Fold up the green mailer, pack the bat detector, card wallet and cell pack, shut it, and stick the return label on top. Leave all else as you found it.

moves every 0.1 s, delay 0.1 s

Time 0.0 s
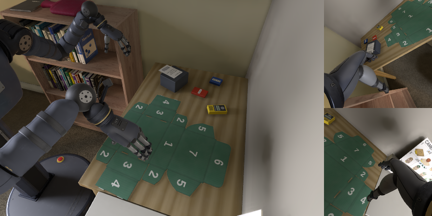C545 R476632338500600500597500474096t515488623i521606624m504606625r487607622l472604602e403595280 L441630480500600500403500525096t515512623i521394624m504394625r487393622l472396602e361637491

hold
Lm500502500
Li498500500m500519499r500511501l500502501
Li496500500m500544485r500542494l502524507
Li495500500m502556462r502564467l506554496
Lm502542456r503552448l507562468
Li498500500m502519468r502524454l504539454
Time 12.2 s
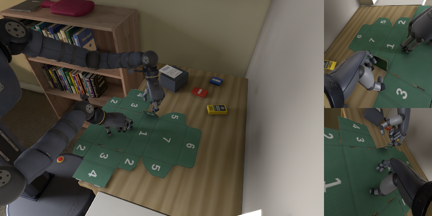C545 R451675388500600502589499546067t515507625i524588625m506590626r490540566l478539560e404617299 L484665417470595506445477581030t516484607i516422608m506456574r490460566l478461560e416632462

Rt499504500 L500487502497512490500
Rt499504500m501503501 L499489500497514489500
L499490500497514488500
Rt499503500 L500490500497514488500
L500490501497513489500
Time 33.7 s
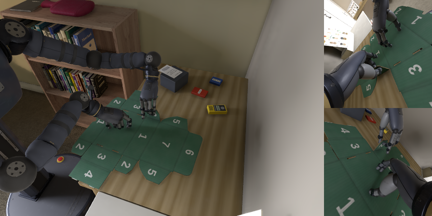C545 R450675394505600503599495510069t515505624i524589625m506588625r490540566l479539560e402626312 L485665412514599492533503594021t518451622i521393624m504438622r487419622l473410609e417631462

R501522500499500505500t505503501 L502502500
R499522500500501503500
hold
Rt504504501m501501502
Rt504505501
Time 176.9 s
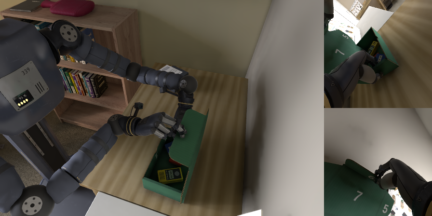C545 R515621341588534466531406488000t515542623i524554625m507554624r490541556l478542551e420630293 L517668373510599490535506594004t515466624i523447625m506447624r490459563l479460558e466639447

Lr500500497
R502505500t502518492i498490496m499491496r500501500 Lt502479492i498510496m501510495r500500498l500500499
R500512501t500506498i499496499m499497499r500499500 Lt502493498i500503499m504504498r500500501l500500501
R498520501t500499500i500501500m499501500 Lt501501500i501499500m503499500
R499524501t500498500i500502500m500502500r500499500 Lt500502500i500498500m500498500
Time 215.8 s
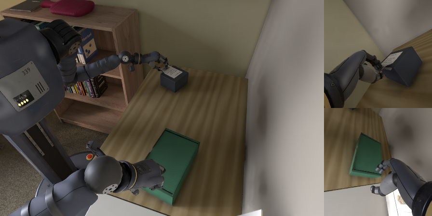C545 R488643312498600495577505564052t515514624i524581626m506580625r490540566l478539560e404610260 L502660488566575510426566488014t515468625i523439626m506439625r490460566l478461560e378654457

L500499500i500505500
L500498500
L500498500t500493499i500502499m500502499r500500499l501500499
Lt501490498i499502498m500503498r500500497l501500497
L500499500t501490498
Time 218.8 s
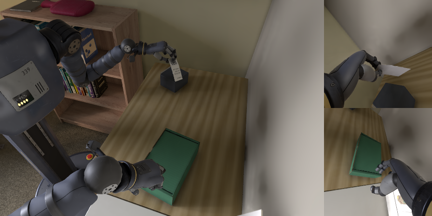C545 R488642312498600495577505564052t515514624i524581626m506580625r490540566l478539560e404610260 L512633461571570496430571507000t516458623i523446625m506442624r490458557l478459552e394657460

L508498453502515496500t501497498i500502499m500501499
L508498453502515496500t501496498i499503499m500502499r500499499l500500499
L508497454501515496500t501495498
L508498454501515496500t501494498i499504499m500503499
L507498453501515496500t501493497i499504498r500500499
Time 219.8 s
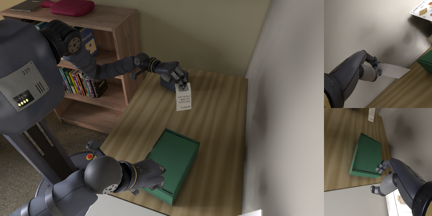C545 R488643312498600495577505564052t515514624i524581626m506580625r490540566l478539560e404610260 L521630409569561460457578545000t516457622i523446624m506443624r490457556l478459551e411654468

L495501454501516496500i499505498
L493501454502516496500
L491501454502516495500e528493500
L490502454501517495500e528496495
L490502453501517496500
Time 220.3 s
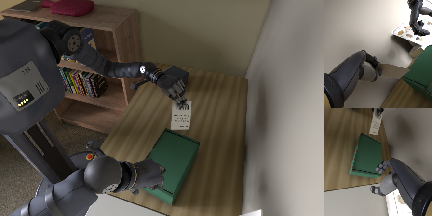C545 R488643312498600495577505564052t515514624i524581626m506580625r490540566l478539560e404610260 L518631383560557443479579557000t516457622i523446624m506443624r490457556l478459551e426650471

L490502453502517496500
L489501454502516495500
L489502454501516495500
L489502453501517496500
L490501454502517496500
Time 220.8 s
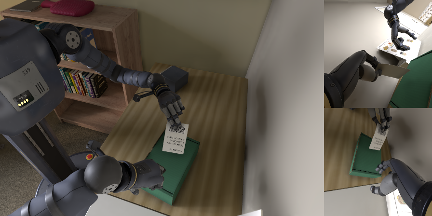C545 R488642312498600495577505564052t515514624i524581626m506580625r490540566l478539560e405610260 L512633357544554429504578562000t516457622i523446624m506443624r490457556l478459551e441651461

L491501459502514496500
L493501467501512497500t501492497
L495500481
L498500494500502499500
hold
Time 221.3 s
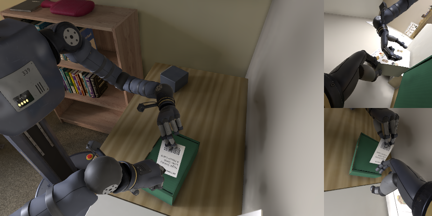C545 R488643311498600495577505564052t515514624i524581626m506580625r490540566l478539560e404610260 L508633339532554422521576562000t515457622i523446624m506443624r490457556l478459551e451652446

hold
hold
hold
R506503510 L493507507500503500500
R512506521 L488515514499505500500
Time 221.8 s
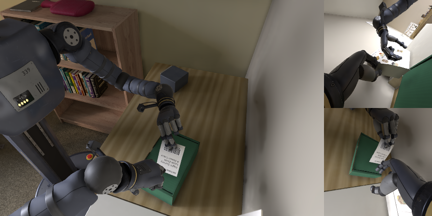C545 R489643312498600495577505564052t515514624i524581626m506580625r490540566l478539560e404610260 L508633340532554422522576562000t515457622i523446624m506443624r490457556l478459551e451652446

R514507527e519500515 L493519515499504500500i499506498
R514506527 L502518513t500493497
R515506525 L507519514
R514506524 L510521516
R510506519 L509523516t500496499i500503499m501500500
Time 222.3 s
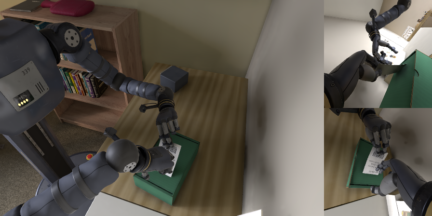C545 R496646326498600495577505564052t515514624i524581626m506580625r490540566l478539560e414611268 L507643348528553420525576560000t515457622i523447624m506443624r490457556l478459551e444654449

R506506513 L507524514
R504508508 L505522509
R503510504 L503519504i499503499m500501500
R501515502 L501511502m499502500
R500519501
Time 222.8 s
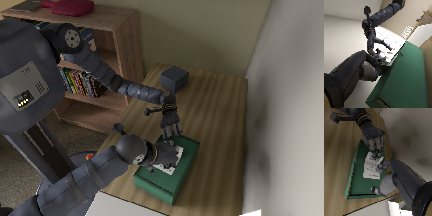C545 R499651331498600495577505564052t515514624i524581626m506580625r490540566l478539560e418613273 L510655353528553420525576560000t515457622i523447625m507442624r490457556l478459551e441656448

R500517500 L500500500
R500512500 Lt501495498
R500506500
hold
hold
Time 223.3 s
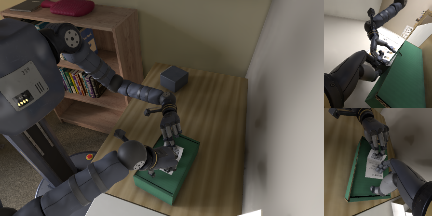C545 R499657332499600495577504564051t515514624i523580625m506580625r490540566l478539560e417616274 L510655353528553420525576560000t515457623i523447625m506443625r490457556l478459551e440656448

Li499504499m500502499
hold
Lt500497499i500502499m500501499
R499505500 L500499499t500499500i500499500m500500501
R499506500m500501501 L500498499t500501500i500498500m500498500
Ri501502500 L500498499t500503500i500497500m500497500
L501498499t500504500i500496500m500496500
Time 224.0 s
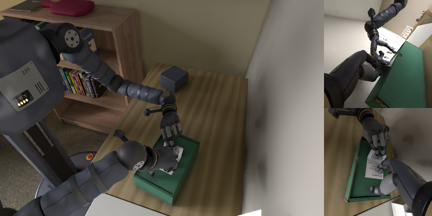C545 R499657332499600496577503564051t515514624i523579625m506580625r490540566l478539560e416616274 L510655353528553420525576560000t515459623i523446625m506442625r490457556l478459551e440656448

L501498499t500510500i500490500m500492500r500501502l500500501
L500498499t500515501i500488501m500492501r500501504l500501504
Rm500502500 L500498499t499516501i501490501l500501503
Ri500503500m500502500 L500499499t500513501r500501506l501502505
R499505499499500502500m500502501 L500499499t500509500l501500503
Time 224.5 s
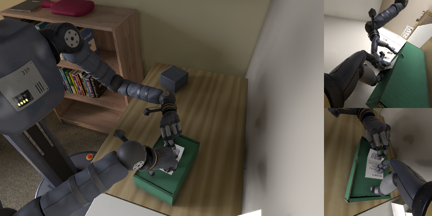C545 R499657332500600496577503564051t515514624i524580625m506580625r490540566l478539560e416616274 L510653352528553420525576560025t515473624i523434625m506433625r490458559l478460554e441656448

Rm500502501 L501500501i500499500m500499500r500501505
Ri500502501 L504500505t500505501r500501503l500500502
L506500510r500500502
L508500514t500504501r500500501
Rm500499501 L510500517t499503501l501500501
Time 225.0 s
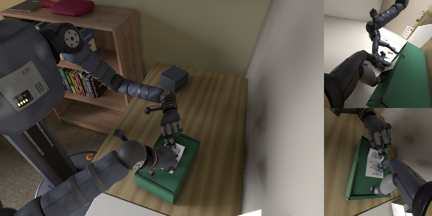C545 R499657332499600496577503564054t515514624i524583626m506583625r490540566l478539560e416616274 L510653354528553420525576560031t516478624i524432626m506431626r490460566l478460558e441656448

Ri500497500m500498501 L512498519t498503501
R499506498i500496500 L511497516t497503501
Ri500496500m500497501 Lt496502500
Ri499496500m499496500 L503499504t495500500
Lt499497500
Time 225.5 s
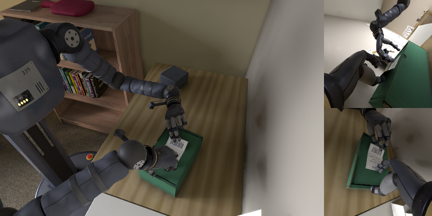C545 R500656332500600496577503564054t515514624i524582626m507582626r490540566l478539560e416616274 L514652361528553420525576560033t515479625i524432626m506431626r490460566l479460559e442655451

Lt501496500
Ri499496499m500498500 Lt501497499
Ri499495499m500500499 Lt501498499
L500501498
Ri500496500m500501500
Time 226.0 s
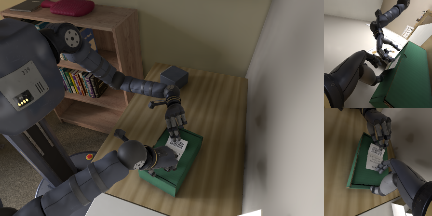C545 R499657332499600496577503564051t515514624i523581625m506579625r490540566l478539560e417616274 L514652361528553420525576560028t515475624i524432626m506431626r490460566l479460559e442654451

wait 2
L501500500
R499506498
R499509499
R500513500
Ri500496501 L502501501
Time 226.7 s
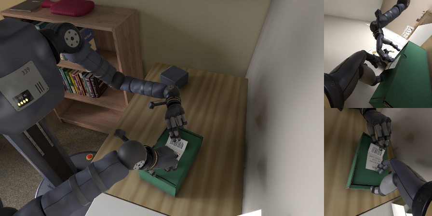C545 R500657332499600496577503564051t515514624i524580625m506579625r490540566l478539560e416616274 L514652361528553420525576560028t515475624i524432626m506431626r490460566l479460559e442654451

Rm501502501 L504502504
Ri500498501m501503501 L506502507
Ri500499501 L507501509
Ri500500501 L508500510
Ri500501501 L509500511e505495507
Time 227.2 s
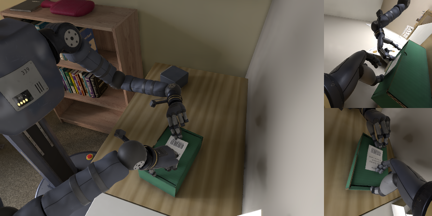C545 R500657333500600497577502564051t515513624i523577625m507580625r490540566l478539560e417617275 L516652364528553420525576560028t515475624i524432626m506431626r490460566l479460559e443654452

Rm500502500 L509500512
R498513498i500502500m500502500 L508499511
L506499506
Ri500503500
Ri501503501
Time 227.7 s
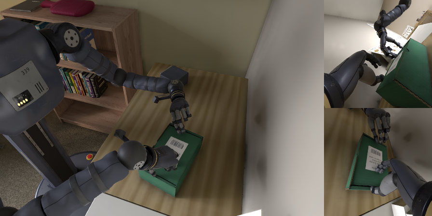C545 R500657333500600497577502564051t515513624i523578625m507581625r490540566l478539560e417617275 L519651370528553420525576560028t515475624i524432626m506431626r490460566l479460559e445652454

Ri501504501
hold
Rm499501501
Ri501505501 L502502500
L503502500
Ri501506502
Ri501506501m500500501
Ri501507501
hold
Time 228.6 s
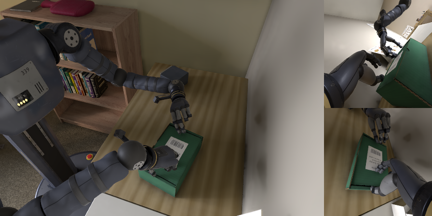C545 R500657333501600497577502564051t515513624i523578626m506581626r490540566l478539560e416617274 L519651370528553420525576560028t515475624i524432626m506431626r490460566l479460559e445652454

R499513499 L502502501502498502500t500492500i500506500m500506500
R500512499498501504500i501508500 L501503502504494506500t500490500
R501511499499501504500 L500505503505491509500t500491500i500506500m500506500
R501510500500501504500i501509500m500499500 L501505503505490510500t500496500i500506500m500506500
R501509500500501504500 L502504503505490510500t500499499i500503499m500503499
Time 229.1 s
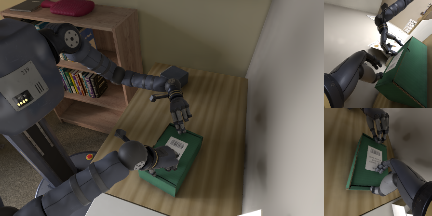C545 R500657333499600498577502563051t515513624i524578625m506580625r490540566l478539560e417617275 L519653371530560426512574566013t515466624i524438626m506438626r490460566l479460559e443651458

R502508500500502504500i501509500 L501505503505490510500t501491497i499506498m500506497r500500498l500500499
R502507500 L501508503504492507500t500498499i500502499m500502499r500500499l500501500
R502506500500501503500m500502501 L502513503502496503500t501493498i499504499m500504499r500500498l500500499
R505506505500501503500 L502513501t501490497i499506499m500505499r500500497l500500497
R510506513i500504500 Lt501489496i499506498m500506497l501500497
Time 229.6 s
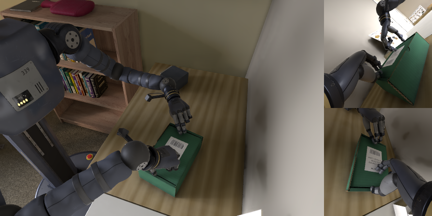C545 R501657333497600500579503562052t515513624i524583625m506578625r490540566l478539560e418617276 L520657373531568434494571571000t516458622i523444624m506444624r490460565l479461558e440649464

R514506521m500504501 L501503500t501495499m500503499r500500497l501499498
R515506524i500502500m500505501 Lt499510504i501496501m500496502r500500502l500500502
R514506524i500501500e518494522 Lr500500502l500500502
R514506523i500501501m501506502 Lt500511504m500496502
R514506523i500500501m501507502 Lt500512504r500500502l500500502
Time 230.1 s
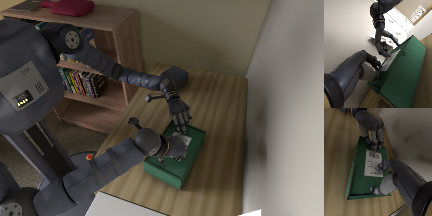C545 R508657344496600499579504561052t515513624i524583625m506577624r490540566l478539560e425615285 L519657373532568434494571571000t515456622i524442625m506443625r490460564l479460558e440650463

R515506524m501508502 Lt500513503r500500502
R507506522 Lt500514503
R494507517i501502500 Lt501515503
R483507513m501507502 Lt501517504
R479507512 Lt500518504
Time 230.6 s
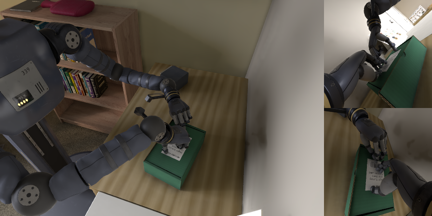C545 R510657355496600499579503561054t515513624i524583626m506582625r490540566l478539560e429614293 L520657373532568434494571570001t515458622i524442625m506442625r490460566l478460559e440650463

R480507505i500499500m501503502 Lt500519505
R483507492i500498499m501501501 Lt500520505
R484507481m501497501 Lt500521505
R485508476m500493500 Lt500522504
R486508474m499491500 Lt500523504
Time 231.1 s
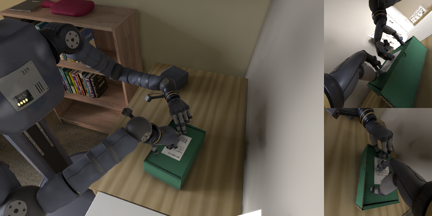C545 R501657354497600500579502561057t515513624i524581625m507590626r490540566l478539560e425617286 L520656373532568434494571570002t515459623i524442625m506442625r490460566l478460559e440650463

R486507474m499489500e486499479 Lt500524504
R486507474m498487500 Lt500525503
R486507475m499489500 Lt500526503
R489507480m499491500 Lt500527503
R494506489
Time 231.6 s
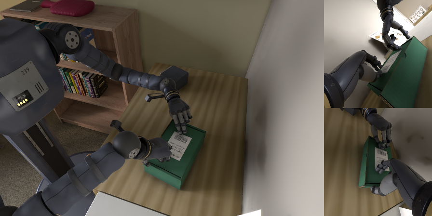C545 R494657341497600500579502562052t515514624i524581625m507581625r490540566l478539560e417617275 L519656372532568434494571570004t515461623i524442625m506442625r490460566l478460559e440650463

Lt500526504
Rm499497500 Lt501527504
hold
R500502498m499498500 L502504502t500528504
R501496499m500499500 L503497504t500528503
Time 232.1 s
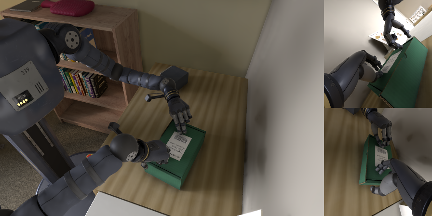C545 R493657339496600500579503562050t515514624i524581625m506577625r490540566l478539560e415618274 L519656372532568434495571570006t515463624i524442625m506442625r490460566l478460559e440650463

R505492504m500500501 L510495512502502501500
R511494513499500501500m501503500 L520500525503505502500
R515498519499499500500m500504500 L527506533503507503500t500516501
R517500520499499499500 L529509534503508503500t499513501e524484499
R517501519499499499500m500502500 L523511527503507502500t498512501
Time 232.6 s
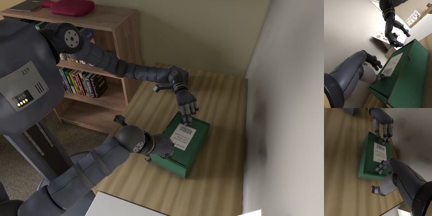C545 R496655343495600498578505562051t515514624i524581625m506578625r490540566l478539560e420616278 L526653381526570434497569572017t516474626i524442625m506442625r490460566l478460559e446645465

R517501519 L514513517503504501500t498512501
R513504516499499500500 L506521507502502501500t498512502
R508510510 L502532501t498514502
R507512508 L500534498t498518503
R510509512 L500528496502501501500t500526506
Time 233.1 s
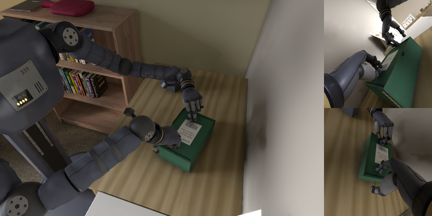C545 R503657353496600496577505563052t515514624i524581625m506580625r490540566l478539560e426615288 L532658390521571433501568573000t513452620i524442625m506442625r490460566l478460559e452642463

R513506517 Lt502533508
R515505519i500501501e511494517 L501522495t504536508
R515505519m501504501e512488516 L501522494t505540508
R515505518i500502501e512485516 Lt506543508
R513501514i500508501m501505502e510484512 Lt506545508
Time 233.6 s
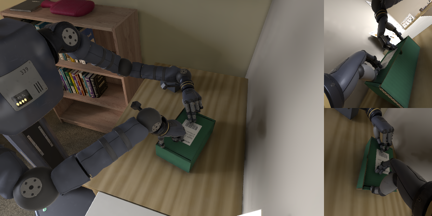C545 R507657361497600496578505563047t515514624i523573625m506578624r490540566l478539560e431612296 L532659390521572433502568574000t512450618i524442625m506440626r490460566l478460559e452643463

R511496503i500506500e507482503 L501523496t508547507
R508493490m500503501e503480492 Lt508549507
R504495477i501500500m499499500e497485482 L500523495t509549507
R502500471i500499500m499498499 Lt509549506
R502502470 Lt510548506
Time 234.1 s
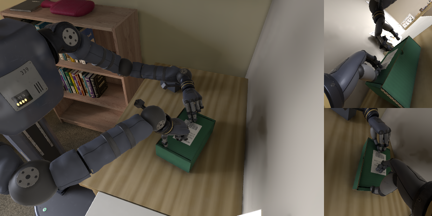C545 R510654360496600496578505563054t515513624i524582625m507582626r490540566l478539560e434604295 L532658390521571433502568573000t514452619i524442625m506441626r490460566l478460559e452643462

R502506475i500499500 Lt511548506
R502513485 Lt511547506
R505514498 Lt512547506
R510509509
R513506516
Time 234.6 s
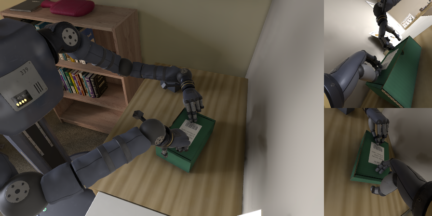C545 R510657351497600497578504563050t515513624i524578625m506579625r490540566l478539560e431605289 L532658390522571433502568574000t515454620i524442625m506441626r490460566l478460559e452643462

R515506519i500503500
R515505519i500504500m501503501
R514505518
R512505516i501508501m501505502
R508506508i501505500
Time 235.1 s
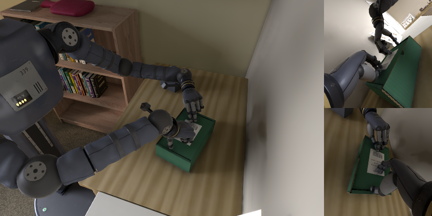C545 R516657360497600497578504563050t515513624i523579625m506578624r490540566l478539560e435605300 L532658390522571433502568574000t515454620i524442625m506441626r490460566l478460559e452643462

hold
Ri501504500m500506501
hold
R503508500i500501501m500507502 L498522497
R503512500i500500501m500507502 L498514496t511547505
R503514500m500507502 L499506497
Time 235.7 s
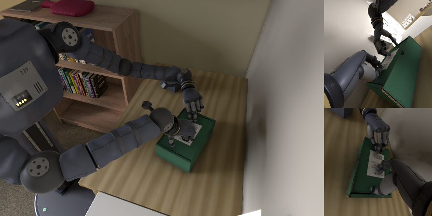C545 R516657361497600497578504563052t515514624i524582625m506579625r490540566l478539560e435605302 L532658390521572434502568574000t515455620i524442625m506441626r490460566l478460559e452643463

R503515499m500508502 L501501499t511543504
Ri500501500 L502500503
L504503506t507531502
Ri499502500m500509502 L506505508t505525501
L509506511t504521501
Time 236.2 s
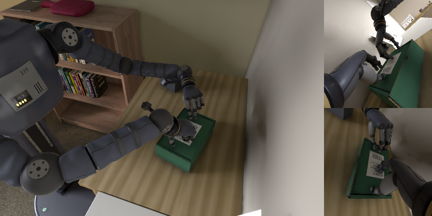C545 R517657362499600499577502563051t515513624i524580625m506578625r490540566l478539560e435606302 L532653389520572434502567574017t521474625i524442625m506441626r490460566l478460559e453641464

Rm500510502 L512506514t501518501
Rm501511503 L513505516t498515501
L512505513t495511502
L508505507t494508502
Ri499502501m501512503 Lt492505501
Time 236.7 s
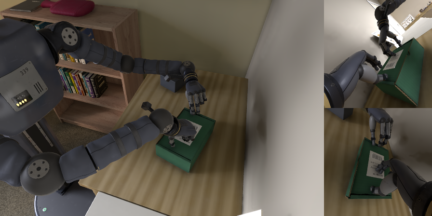C545 R517657362499600499577502563051t515513624i524580625m506578624r490540566l478539560e435606302 L535652395520573434501567574021t527478626i524442625m506441626r490460566l478460559e455639464

Lt491502500
Rm501512503 Lt490500500
L503498499502500500500t489507499i500492500m500492500
Rm501513502 L501486498505501501500t490515498i500485501m500485500e505487510
L500481497510502502500t496509498
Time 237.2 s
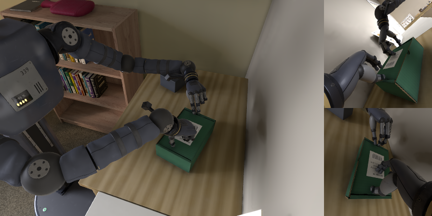C545 R517657362499600499577502563051t515513624i523580626m506579625r490540566l478539560e435606302 L536652397519574435501566575022t515477627i524440625m506440626r490460566l478460559e455638465

Ri500503500m501513503 L497489495515502503500t502500498i500491500
L496499494518503503500t504494499
L496503494519503503500
L496504494519503504500t502497500
L496504494519503504500
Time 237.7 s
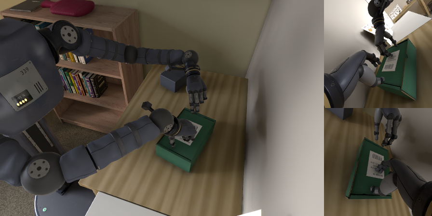C545 R517657362499600499577502563052t515513624i524580625m507580625r490540566l478539560e435605302 L533647395514588454502546589041t514482625i524426625m506427626r490460566l478460559e461628470

L496505493518503503500
L496506493518502503500
Rm500513503 L495508492519503504500
Ri500503500 L494510492519503504500
L495517491515502503500
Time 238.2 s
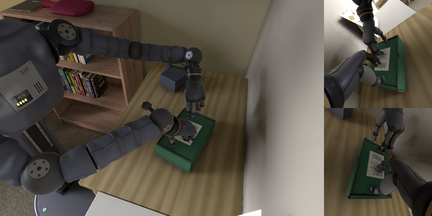C545 R517657362499600498577502563051t515513624i524580625m507580625r490540566l478539560e435605302 L529650392505599491505509599039t515480625i524426625m506427626r490460566l478460559e470621465

L495526490508501501500
L501525490503501501500
L512514489
L521508487m500497501
L524508486
